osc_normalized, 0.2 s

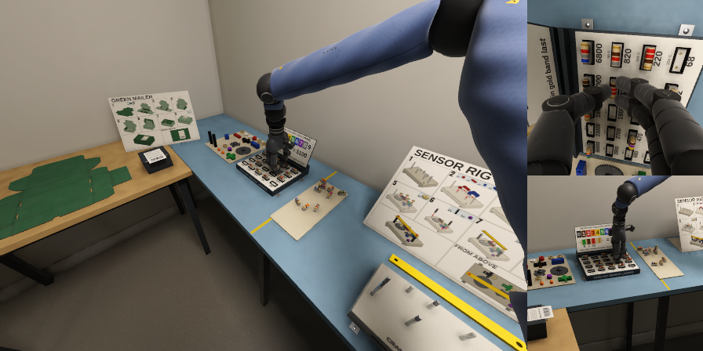R 817 48 60, 10 -10 -99, -77 63 -14, 3, tips 0 -16 176, 15 9 178, -15 10 178. Camera 142 11 541, 77 13 -62, 16 -99 0

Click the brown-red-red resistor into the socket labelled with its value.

[-0.002, 0.000, -0.043, 0.000, 0.000, 0.000, 1.00, 0.000, 0.000, 0.000, 0.000, 0.000, 0.000, 0.000, 0.000, 0.000]
